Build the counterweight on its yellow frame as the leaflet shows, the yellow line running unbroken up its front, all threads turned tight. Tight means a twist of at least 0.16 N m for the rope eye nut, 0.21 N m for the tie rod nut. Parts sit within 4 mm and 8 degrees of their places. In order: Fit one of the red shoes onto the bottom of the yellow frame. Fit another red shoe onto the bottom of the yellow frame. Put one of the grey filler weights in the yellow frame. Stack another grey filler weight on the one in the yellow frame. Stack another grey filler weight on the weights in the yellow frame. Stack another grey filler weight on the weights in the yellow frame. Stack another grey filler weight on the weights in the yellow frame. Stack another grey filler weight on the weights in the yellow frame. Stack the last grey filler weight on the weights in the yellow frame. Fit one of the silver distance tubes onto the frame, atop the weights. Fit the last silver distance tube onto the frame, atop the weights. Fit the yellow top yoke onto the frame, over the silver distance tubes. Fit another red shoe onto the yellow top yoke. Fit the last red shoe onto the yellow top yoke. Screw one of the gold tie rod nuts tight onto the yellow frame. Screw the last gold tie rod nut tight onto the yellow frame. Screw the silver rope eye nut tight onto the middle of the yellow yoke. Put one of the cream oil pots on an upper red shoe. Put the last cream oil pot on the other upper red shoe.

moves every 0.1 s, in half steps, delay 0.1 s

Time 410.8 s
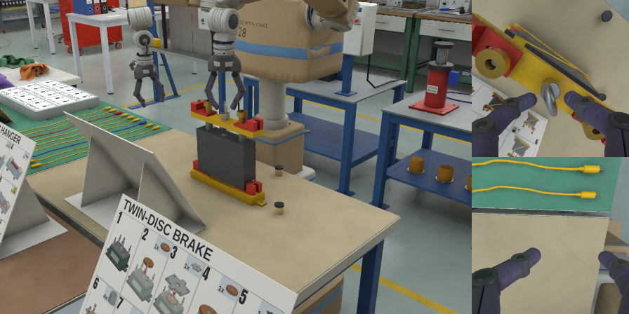C524 R415642696500600500571500571064t500481646i500562647e405545741 L490611592500600500599500488030t500523646i500477646e540523580

hold
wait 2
Lt500496500i500504500
hold
Li500504500
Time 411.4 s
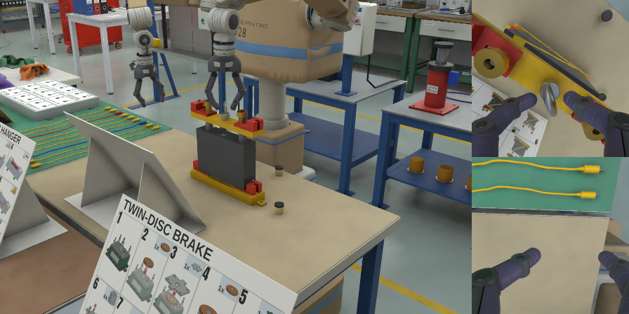C524 R415642696500600500571500571064t500481646i500562647e405545741 L490612592500600500599500488024t500520646i500479646e540523580

L502498500t500496500i500504500
Li500504500
Lt500496500i500504500
L504498501t500497499i500505498
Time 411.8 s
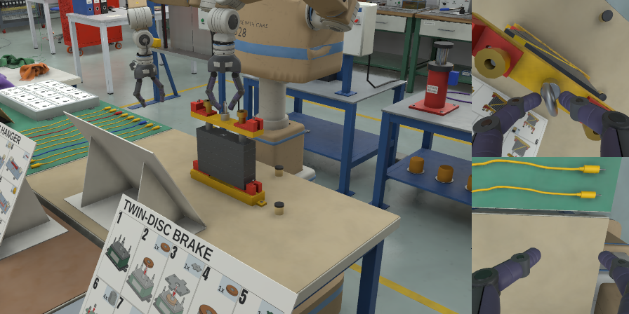C524 R415642696500600500571500571064t500481646i500562647e405545741 L490612592500600500599500488016t500516646i500484646e540523580

Lt500488496i500518493
Lt500497499i500505498
Lt500491497i500514495
Lt500506503i500492504
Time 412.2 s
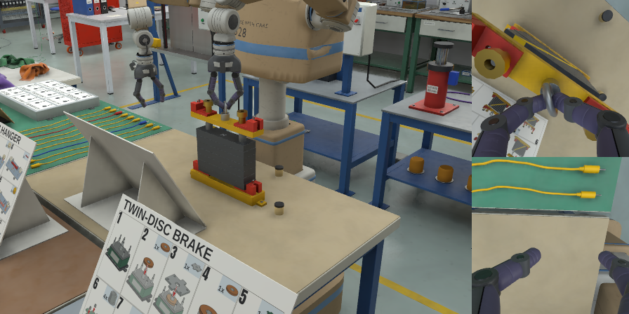C524 R415642696500600500571500571064t500481646i500562647e405545741 L490612592500600500599500488000t500509643i500494643e540523580

hold
hold
L504498501500528500500
L504498501500560500500
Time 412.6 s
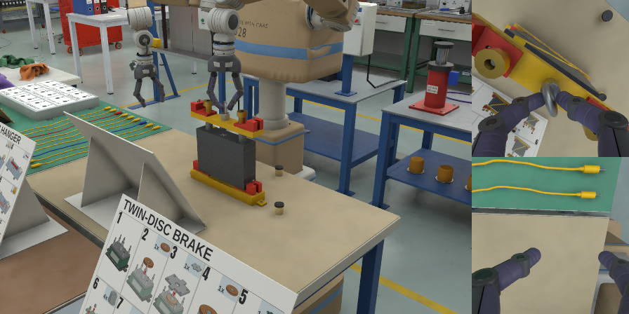C524 R415642696500600500571500571064t500481646i500562647e405545741 L490612592500600500598500480011t500515646i500487646e540523580

L502496500500590500500
L502496500500610500500e497482514
L504498501500618500500
L504498501500622502500
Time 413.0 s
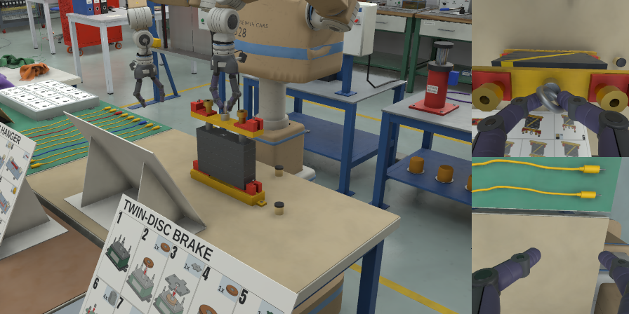C524 R415642696500600500571500571064t500481646i500562647e405545741 L490612592500600500559500419013t500515646i500486646e540519582

L504498501500622502500
L504498499500622500500e496480518
L502498500500620500500i500499500
L502498500500620500500t500499499
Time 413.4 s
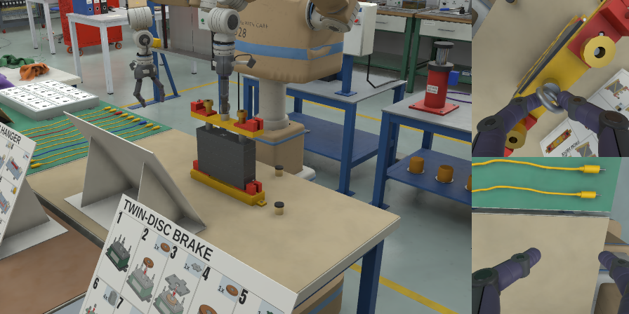C524 R415642696500600500571500571064t500481646i500562647e405545741 L490612592500600500476500403013t500515646i500486647e540515585

L504498501500622500500e497496505
L504496501500622500500e498504498
L504496501500620502500t500499500
L504498501500616502500i500501500e498500502
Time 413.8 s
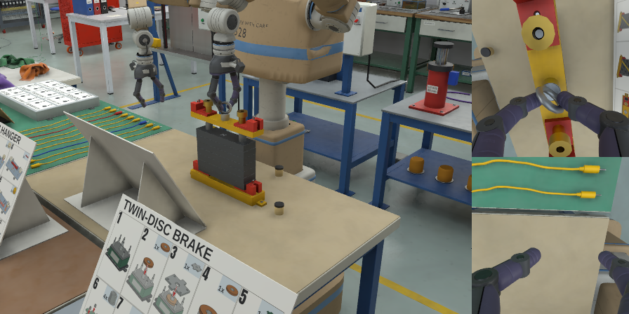C524 R415642696500600500571500571064t500481646i500562647e405545741 L490612592500600500410500457014t500515646i500485647e540515586

L504498501500596500500e496506499
L504498501500570500500
L504498501500548500500
L504498501500532500500
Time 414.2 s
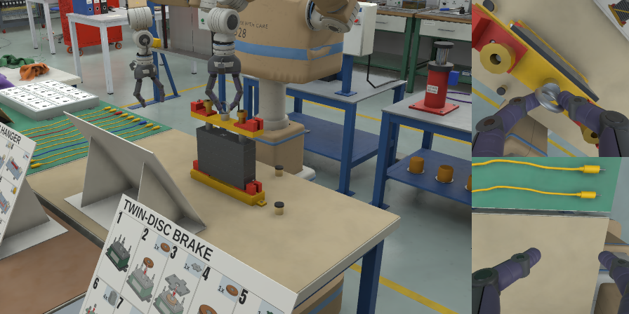C524 R415642696500600500571500571064t500481646i500562647e405545741 L490612592500600500401500510016t500516646i500484647e540515586

L504498501500520500500t500497499i500503499
L504498501500514500500
Li500504499
Lt500496499
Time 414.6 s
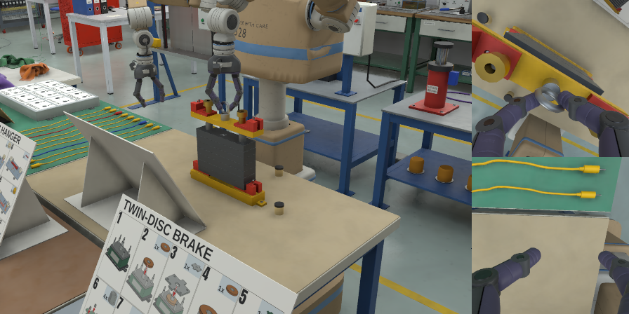C524 R415642696500600500571500571064t500481646i500562647e405545741 L490612592500600500402500520016t500516646i500484647e539514586

hold
Li500505499
Lt500502499i500499499
Lt500516499i500485499
Lt500520498i500481498
Lt500518498i500481498
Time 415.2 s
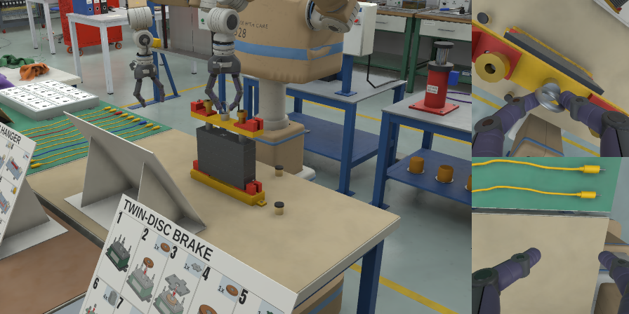C524 R416642696500600500571500571064t500481646i500562647e405545741 L490612592500600500402500520032t500525646i500477647e539514586

Lt500506500i500492500
Lt500499501i500499501
hold
hold
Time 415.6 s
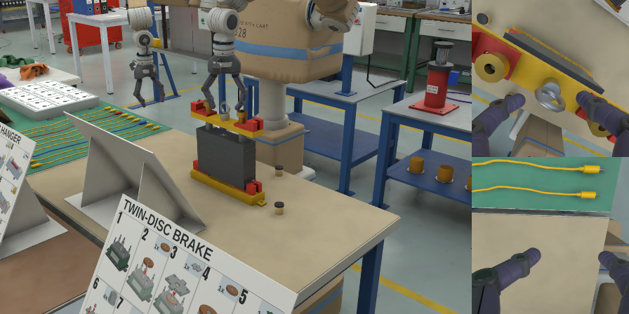C524 R415642696500600500571500571064t500481646i500562647e405545741 L490612592500600500402500521053t500535646i500465646e539514586

hold
Li500501500
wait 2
L504494501
L504478501
L504460499
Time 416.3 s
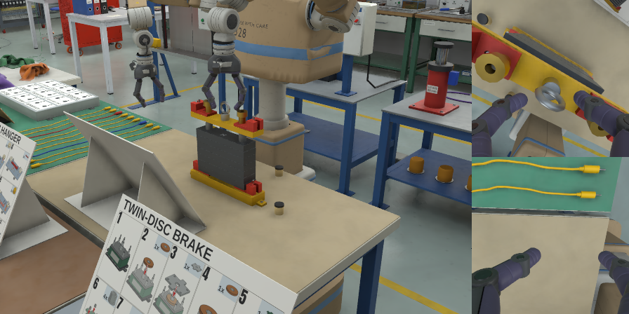C524 R415642696500600500571500571064t500481646i500562647e405545741 L490610592500600500402500521051t500534646i500467647e540513587

L508450493500496500500
L516450485500492500500
L533462462500482500500
L550480437500472500500e548506465
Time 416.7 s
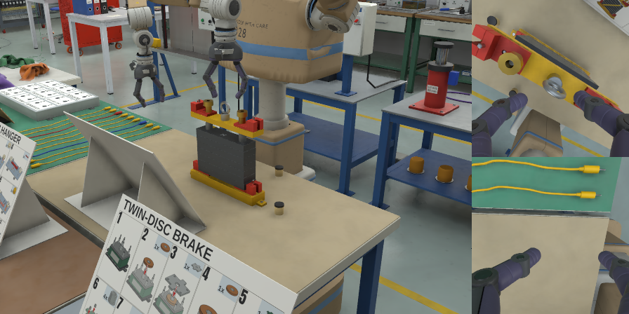C524 R415642696500600500571500571064t500481646i500562647e405545741 L492601590500600500401500517051t500534646i500467647e543509587

L565502418500460500500e556528447
L572522413500452500500e557542443
L575540416500446500500
L574552424498444500500
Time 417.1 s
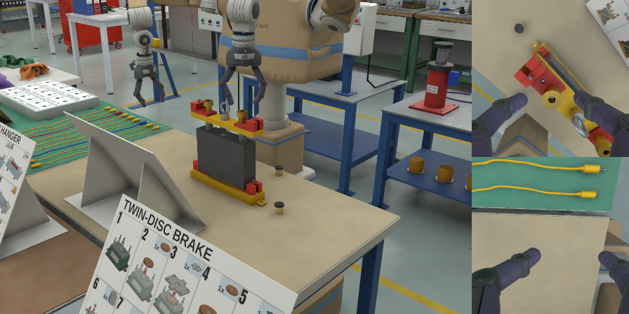C524 R416642696500600500571500571064t500481646i500562647e405545741 L506605571499600501402500481051t500534646i500467647e559516575

L571568436498442498500e549560455
L567578447498442500500e544570458
L558590457498448500500e539574463
L552600468498454500500e529580469
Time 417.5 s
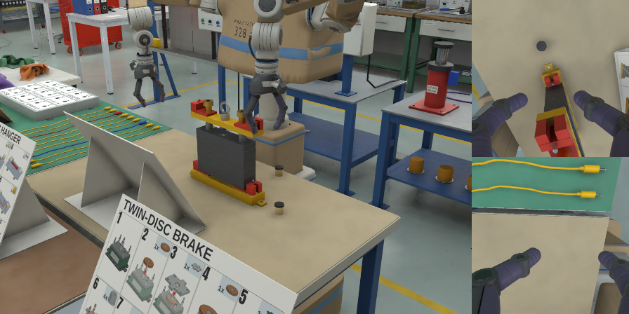C524 R416642696500600500571500571064t500481646i500562647e405545741 L520621558500600500418500443050t500534646i500467647e570530566

L539608480498466500500
L529610488500478502500e506582483
L520610494500488502500e499580487
L513602499
